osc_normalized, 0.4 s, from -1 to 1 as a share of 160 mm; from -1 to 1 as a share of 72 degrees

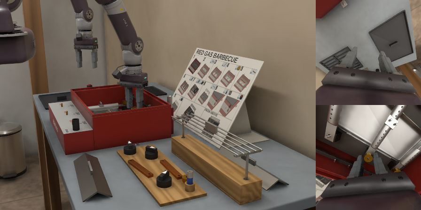R 488 -2 75, 1 0 -100, -66 75 0, 32. L 399 381 178, -1 -1 -100, -77 64 0, 64. Base. Camera 67 -1245 439, 37 89 -27, 92 -39 -2

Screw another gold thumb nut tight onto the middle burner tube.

[0.001, 0.001, -0.009, -0.006, 0.002, 0.662, 0.33, 0.000, 0.000, 0.000, 0.000, 0.000, 0.000, -0.36, 0.000, 0.000, 0.000]
